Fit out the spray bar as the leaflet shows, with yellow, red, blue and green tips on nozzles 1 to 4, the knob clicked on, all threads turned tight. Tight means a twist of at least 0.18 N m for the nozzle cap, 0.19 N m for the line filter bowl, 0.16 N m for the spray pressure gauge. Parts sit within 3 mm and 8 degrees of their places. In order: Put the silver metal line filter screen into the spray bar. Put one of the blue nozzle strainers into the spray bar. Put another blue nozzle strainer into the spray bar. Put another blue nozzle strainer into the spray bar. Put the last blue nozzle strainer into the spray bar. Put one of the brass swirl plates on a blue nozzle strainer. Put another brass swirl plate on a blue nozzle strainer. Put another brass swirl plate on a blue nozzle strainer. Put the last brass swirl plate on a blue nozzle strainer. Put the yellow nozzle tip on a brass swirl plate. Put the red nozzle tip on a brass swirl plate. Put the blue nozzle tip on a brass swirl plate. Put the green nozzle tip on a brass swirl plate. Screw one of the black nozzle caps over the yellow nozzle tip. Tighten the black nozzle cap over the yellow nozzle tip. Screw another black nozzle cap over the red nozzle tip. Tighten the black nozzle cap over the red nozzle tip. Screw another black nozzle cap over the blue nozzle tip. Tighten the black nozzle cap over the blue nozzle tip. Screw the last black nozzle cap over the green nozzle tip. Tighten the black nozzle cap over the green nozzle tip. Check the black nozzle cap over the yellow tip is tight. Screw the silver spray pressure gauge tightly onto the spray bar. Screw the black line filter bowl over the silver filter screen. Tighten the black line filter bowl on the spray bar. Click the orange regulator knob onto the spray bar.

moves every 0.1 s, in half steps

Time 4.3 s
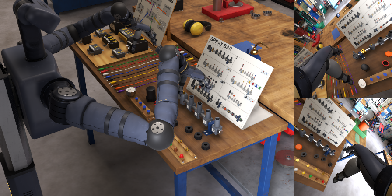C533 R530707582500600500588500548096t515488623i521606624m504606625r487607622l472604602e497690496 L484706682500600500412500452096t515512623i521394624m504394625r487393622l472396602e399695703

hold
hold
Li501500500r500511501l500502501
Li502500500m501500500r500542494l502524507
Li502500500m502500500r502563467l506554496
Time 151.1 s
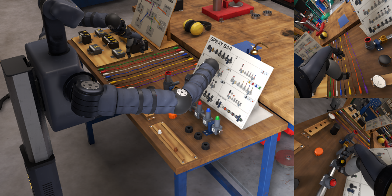C533 R537754646499600500449500586027t515525624i523568625m506567625r490540565l479539558e516702557 L473727708500600500420500440060t515491624i524416625m506415626r490460566l479461560e375681719

Rt501513497i499495499m500494498l501500497
R500500500500514500500t502516496i499493498m500492497r500500497
R500500500498546499500t502518496i499492498r500500497l500500498
R501500498498574499500t502519495r500500497l500500498
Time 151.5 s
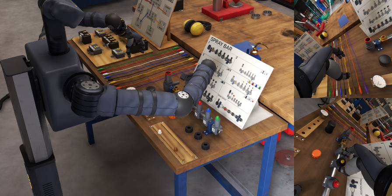C533 R537754645500600499469501595026t515526624i524567625m507566625r491540561l479540555e517702553 L472727708500600500420500440060t515491624i524416625m506415626r490460566l479461560e375681719

R501500498501582498500i499492498m499491497r500500497l500500498
R500500500503580499500t502520494i499491497m499490496l500501498
R500500500502578501500t502523493i499489497m499489496r500501498l500501498
R500500500499578502500l500501498e502496494
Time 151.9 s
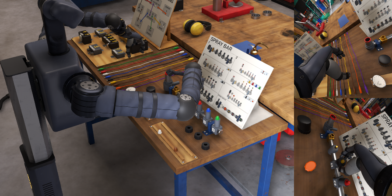C533 R537754645500600500527500596025t515526624i524567625m506566625r491540558l479541553e519699543 L472727708500600500420500440060t515491624i524416625m506415626r490460566l479461560e375681719

R499500502499580502500r499501498l500501498
R499500502500584500500t503522493r499501499
R500500500500594500500
R501500503500602500500i498490497r500502499e489510562
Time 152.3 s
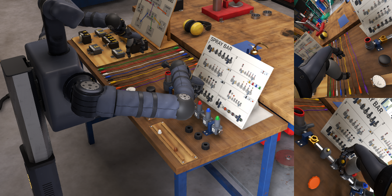C533 R537754645499600501580500560025t513526624i525567625m505566625r490541557l478541551e518701547 L472727708500600500420500440060t515491624i524416625m506415626r490460566l479461560e375681719

R501500503498592499500
R502500501498574499500
R503500499498564499500t508523493
R501500498498558499500
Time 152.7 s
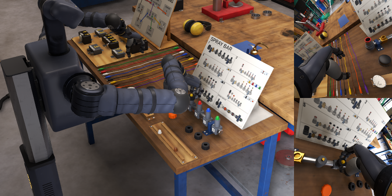C533 R537754646500600501599500510025t509526624i524566625m506566625r490543556l478541551e515703560 L472727708500600500420500440060t515491624i524416625m506415626r490460566l479461560e375681719

R501500498498546499500t511523493m500489495
R500500500500530500500e490498528
R501500503499522502500t513523493
R501498503499522502500
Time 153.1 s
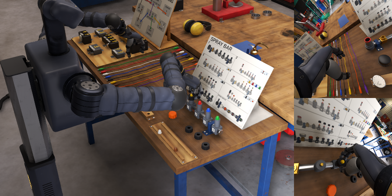C533 R537754645500600501600500490024t508527624i525566625m506565624r490543556l478541551e513703566 L472727708500600500420500440060t515491624i524416625m506415626r490460566l479461560e375681719

R499498502500522500500t515523493i497490497m500491497
R501500503498520499500
R501500504t517523493
R501498504499506502500
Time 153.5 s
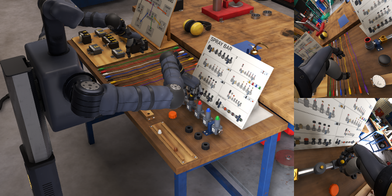C533 R537754645501600500598499479024t508527624i524566625m506565625r490543556l478541551e511704569 L472727708500600500420500440060t515491624i524416625m506415626r490460566l479461560e375681719

hold
Rt518524492
R501500504500504500500
R501500504500520500500
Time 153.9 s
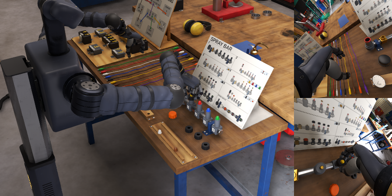C533 R537754645501600500597499476024t509527624i524566625m506565625r490543556l478541551e511704570 L472727708500600500420500440060t515491624i524416625m506415626r490460566l479461560e375681719

R501500504499538502500
R501500504499546502500
R501500504500546500500e479488542
R502500507502530501500
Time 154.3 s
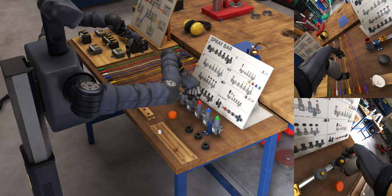C533 R537754644501600500585499448022t509528623i523567625m506563624r490543556l478541551e507704577 L472726707500600500420500440060t515491624i524416625m506415626r490460566l479461560e375681719

Ri498488496
hold
hold
R501502503500500500500
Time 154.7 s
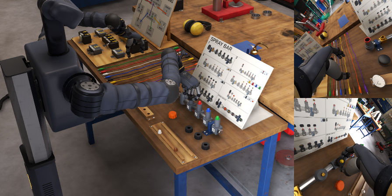C533 R537754644500600500585500447021t508528623i523567625m506562624r490543556l478541551e507703578 L472726707500600500420500440060t515491624i524416625m506415626r490460566l479461560e375681719

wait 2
Rt517522493i498487496m499496498
Rt513519495i498488497
R506500508499498502500t507508499i499495499m500499500
R506498513499492502500t500499500i500501500m501501500
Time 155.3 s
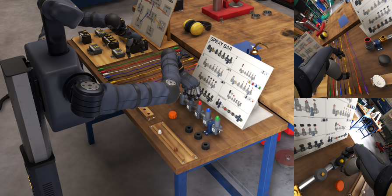C533 R537754644501600500585499448021t508528623i523567625m505561624r490543556l478541551e507703578 L472726708500600500420500440060t515491624i524416625m506415626r490460566l479461560e375681719

R504498512502488501500t501498500i500502500m501502500
R503500510502486501500t502498500i500503500m501503500
Rt503497500i500504500m500503500
R499500504499496502500t505493500i500508500m500509500r500500503l500500502
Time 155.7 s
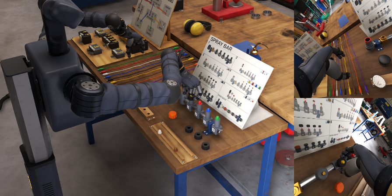C533 R537754646501600500589500455030t508523623i523570625m506567625r490543556l478541551e508703576 L473727708500600500420500440060t515491624i524416625m506415626r490460566l479461560e375681719

Rt507493500i500505500m500510500r500499504l500499503
Rt505496501r500498507l501498506
Rm500502501
Rt501501501r500501503l500500503
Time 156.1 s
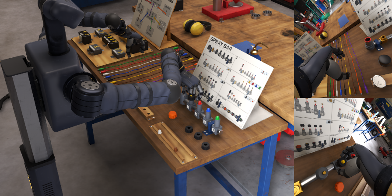C533 R537754646500600500589500455044t514517624i523576625m506576625r490541563l479539557e508703576 L472727708500600500420500440060t515491624i524416625m506415626r490460566l479461560e375681719

R501502498r500500502l500500502
R501502496r500500502
hold
Rr500499501l500500501
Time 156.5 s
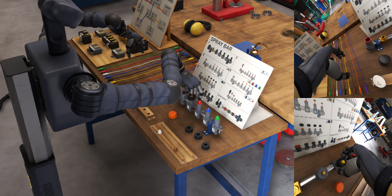C533 R537754645500600500589500455043t515518625i523576625m506576625r490541565l479539559e508703576 L472727708500600500420500440060t515491624i524416625m506415626r490460566l479461560e375681719

hold
hold
R500490500t500499500i500501501m500501500
R500478500500498500500
R498468499500484500500
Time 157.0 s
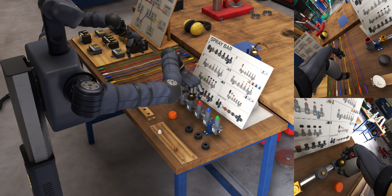C533 R537752645500600500590500456044t515518625i523577626m506576626r490540566l478539559e509702576 L472727708500600500420500440060t515491624i524416625m506415626r490460566l479461560e375681719

R499462497500468500500
R498464489500462500500
R497470478500462500500
R495478465500462500500e530482432
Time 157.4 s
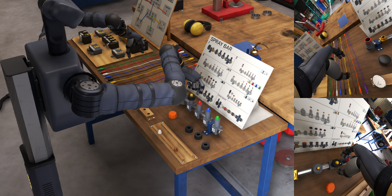C533 R537745643500600500598500480044t515517625i523577626m506577626r490540566l478539559e514699567 L472727708500600500420500440060t515491624i524416625m506415626r490460566l479461560e375681719

R493484453500460500500e529488417
R490494444499460502500e524496413
R489502441499462502500e517502407
R489512439500462500500e511504406
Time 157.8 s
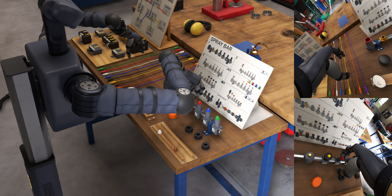C533 R535743632500600500600500509044t515517625i523577626m506577626r490540566l478539559e519698549 L472727708500600500420500440060t515491624i524416625m506415626r490460566l479461560e375681719

R490518442500462500500e506504409
R489526446499462502500e500506413
R490530448499462502500e494508411
R492536451499462502500e490506418
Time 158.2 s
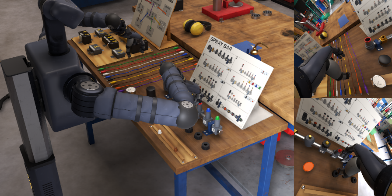C533 R533748620500600500593500537044t515517625i523577626m506577626r490540566l478539559e519699530 L472727708500600500420500440060t515491624i524416625m506415626r490460566l479461560e375681719

R492540455502462501500
R494546462502462501500
R496552469500462500500
R497550478500462500500
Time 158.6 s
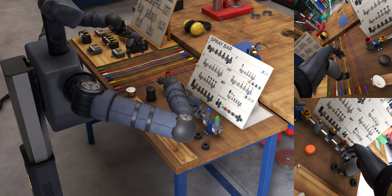C533 R531758611500600500578500562044t515517625i523577626m506577626r490540566l478539559e516701515 L472727708500600500420500440060t515491624i524416625m506415626r490460566l479461560e375681719

R498546487500460500500
R500538494500460500500
R499530496500464500500
R499516497502478501500
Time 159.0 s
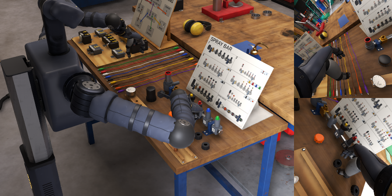C533 R531767609500600500557500582044t515517625i523577626m506577626r490540566l478539559e514702510 L472727708500600500420500440060t515491624i524416625m506415626r490460566l479461560e375681719

hold
R500500500
hold
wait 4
R497498501
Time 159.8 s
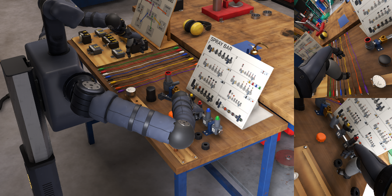C533 R531767609500600500555500584044t515517625i523577626m506577626r490540566l478539559e514702510 L472727708500600500420500440060t515491624i524416625m506415626r490460566l479461560e375681719

hold
hold
hold
R502512501
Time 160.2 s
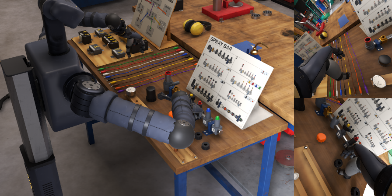C533 R531767610500600501555500584044t515517625i523577626m506577626r490540566l478539559e514702510 L472727708500600500420500440060t515491624i524416625m506415626r490460566l479461560e375681719

R501524503e502504507
R499528502498500499500
R500524500
R498516499
